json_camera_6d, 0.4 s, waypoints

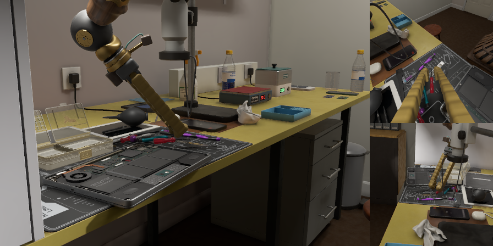R -23 9 1013, 60 70 39, 35 20 -91, 19. Camera 274, 0 -98 -22
{"arm": {"position": [-0.023, 0.009, 1.013], "rotation": [0.717, -0.685, 0.126, 0.354, 0.202, -0.913], "gripper": 0.019}}

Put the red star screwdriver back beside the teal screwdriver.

{"arm": {"position": [0.086, -0.060, 0.946], "rotation": [0.552, -0.744, 0.377, 0.693, 0.157, -0.704], "gripper": 0.019}}
